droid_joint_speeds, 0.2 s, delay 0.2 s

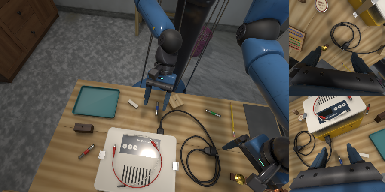R joints -51 -1 92 -23 -59 -134, 428 100 136, 58 19 -79, 23 -97 -7, 62. L joints 26 13 90 1 -101 121, 478 409 174, 4 1 -100, -54 -84 -3, 94. Torso joints 845. Base. Camera 666 175 628, -43 -23 -87, -53 85 4

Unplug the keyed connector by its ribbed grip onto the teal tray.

[0.04, 0.17, -0.57, -0.32, 0.65, 0.01, 0.38, 0.00, 0.00, 0.00, 0.00, 0.00, 0.00, 0.00, 0.000, 0.000, 0.000, 0.00]
